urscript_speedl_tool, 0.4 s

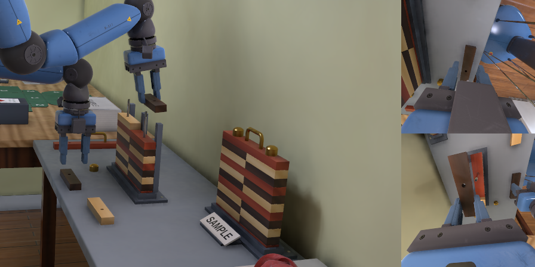R -108 271 1518, 17 98 11, -91 20 -37, 30. L -289 446 1497, 0 100 0, -92 0 -40, 44. Base. Camera 520, 2 23 97, 100 -9 0

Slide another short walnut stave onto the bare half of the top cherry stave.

speedl(in_tool([0.001, 0.029, -0.002, -0.10, -0.02, 0.01]), a=5) # right
rq_move(254) # right
speedl(in_tool([0.000, 0.000, 0.000, 0.00, 0.00, 0.00]), a=5) # left
rq_move(136) # left
set_base([0.000, 0.000, 0.000])
